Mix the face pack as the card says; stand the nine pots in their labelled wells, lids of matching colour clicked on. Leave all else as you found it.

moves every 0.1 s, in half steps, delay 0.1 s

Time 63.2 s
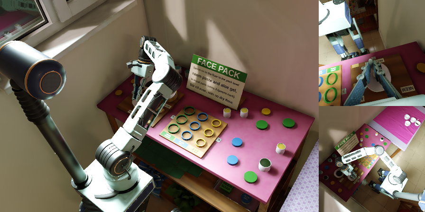C546 R437759519466583456421500561012e485686466

hold
hold
hold
hold
hold
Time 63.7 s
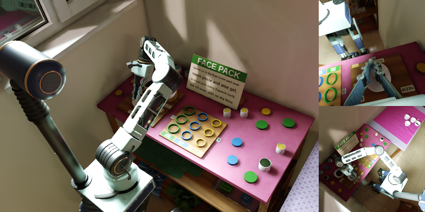C546 R437759519466583456421500561012e485686466

hold
hold
hold
hold
hold
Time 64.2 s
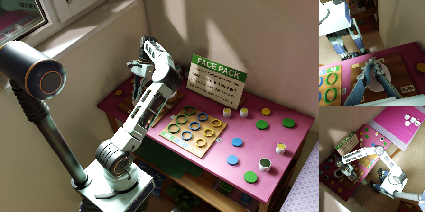C546 R437759519466583456421500561012e485686466

hold
R496502497
R489506493
R489504491
R491500491
